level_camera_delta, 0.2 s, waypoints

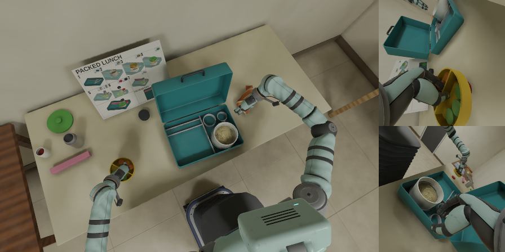R 309 911 389, 0 100 0, -90 0 -44, 24, tips 13 21 105, 17 57 106, 3 58 105. L -267 964 103, -30 93 23, -59 1 -81, 0, tips 13 -34 103, 17 -44 105, 1 -43 105. Base. Camera 1823, 5 95 32, 100 -5 0

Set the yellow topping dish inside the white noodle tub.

R500501500500500500501t500500500i500500500m500500500 L550495519500507499501t502473485i499521489m503510494 B500500500
